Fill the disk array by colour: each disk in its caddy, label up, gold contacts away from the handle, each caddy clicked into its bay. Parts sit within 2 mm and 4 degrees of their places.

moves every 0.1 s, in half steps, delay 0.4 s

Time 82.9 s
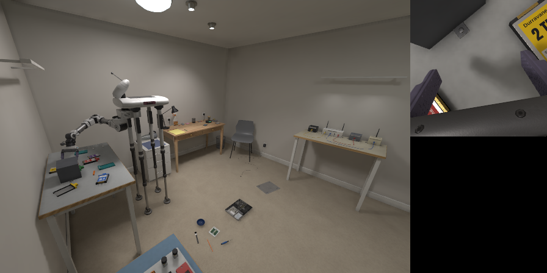C520 R183677574516584448405499468102e185606692

R472504488497488500500
R488500496499494502500
hold
R500500500
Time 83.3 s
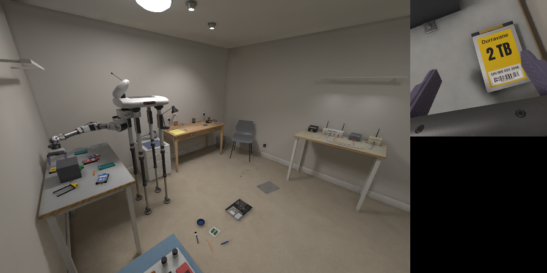C520 R164680566536579451420499440102e181624677

hold
hold
R505514491
R511528483500502500500
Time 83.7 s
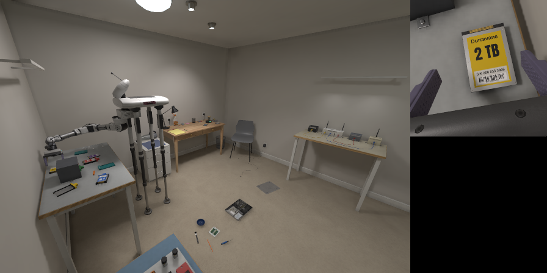C520 R160680565539578452424498435102e180625672

R515536478
R517536478
R515528481
R509518489
R504510495
